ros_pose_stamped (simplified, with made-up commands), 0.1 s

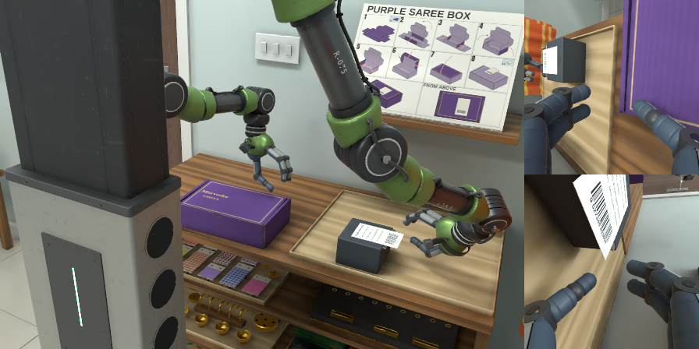R 519 -399 93, 50 79 -35, 12 34 93, 32, tips 0 -25 146, 12 24 147, -12 24 147. L 535 -12 133, -26 -66 -71, 3 73 -69, 45, tips 0 32 145, 12 -31 147, -12 -30 147. Base. Camera -617 -543 715, 82 41 -41, 46 -89 3
right_pose: {position: {x: 0.5195, y: -0.3993, z: 0.0931}, orientation: {x: 0.199, y: 0.798, z: 0.540, w: 0.179}}
right_gripper: {position: 0.0321}
right_thumb: {thumb_x: 0.0000, thumb_y: -0.0251, thumb_z: 0.1457}
right_index: {index_x: 0.0115, index_y: 0.0242, index_z: 0.1468}
right_middle: {middle_x: -0.0115, middle_y: 0.0239, middle_z: 0.1466}
left_pose: {position: {x: 0.5350, y: -0.0118, z: 0.1328}, orientation: {x: -0.062, y: -0.922, z: 0.365, w: 0.115}}
left_gripper: {position: 0.0449}
left_thumb: {thumb_x: 0.0000, thumb_y: 0.0316, thumb_z: 0.1451}
left_index: {index_x: 0.0115, index_y: -0.0306, index_z: 0.1468}
left_middle: {middle_x: -0.0115, middle_y: -0.0302, middle_z: 0.1468}
base: {forward: 0.0000, left: 0.0000, turn_left: 0.000}

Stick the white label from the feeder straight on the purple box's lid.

right_pose: {position: {x: 0.4538, y: -0.4095, z: 0.0837}, orientation: {x: 0.240, y: 0.756, z: 0.579, w: 0.189}}
right_thumb: {thumb_x: 0.0000, thumb_y: -0.0254, thumb_z: 0.1457}
right_index: {index_x: 0.0115, index_y: 0.0238, index_z: 0.1472}
right_middle: {middle_x: -0.0115, middle_y: 0.0243, middle_z: 0.1470}
left_pose: {position: {x: 0.5455, y: -0.0113, z: 0.1343}, orientation: {x: -0.100, y: -0.918, z: 0.363, w: 0.123}}
left_gripper: {position: 0.0451}
left_thumb: {thumb_x: 0.0000, thumb_y: 0.0318, thumb_z: 0.1451}
left_index: {index_x: 0.0115, index_y: -0.0309, index_z: 0.1469}
left_middle: {middle_x: -0.0115, middle_y: -0.0304, middle_z: 0.1471}
